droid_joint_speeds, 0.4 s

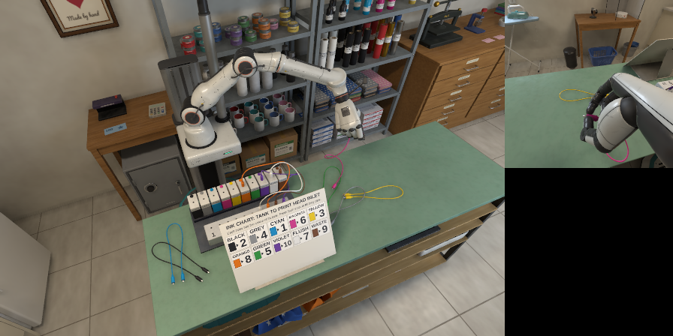R joints -70 44 67 -60 64 115, 453 712 1061, 14 50 -85, 86 -48 -14, 0, tips 23 53 155, 26 80 158, 9 64 89, -14 62 79, -32 59 72. Torso joints 584. Base. Camera 1258 -79 1960, -66 19 -73, 35 93 -7

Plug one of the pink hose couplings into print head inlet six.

[-0.05, 0.52, -0.25, -0.29, -0.27, 0.02, 1.00, 0.004, -0.001, -0.003, 0.000, 0.000, 0.000, 0.000, 0.000, 0.000, 0.000, 0.000, 0.000, 0.000, 0.000, 0.000, 0.000, 0.000, 0.000, 0.000]
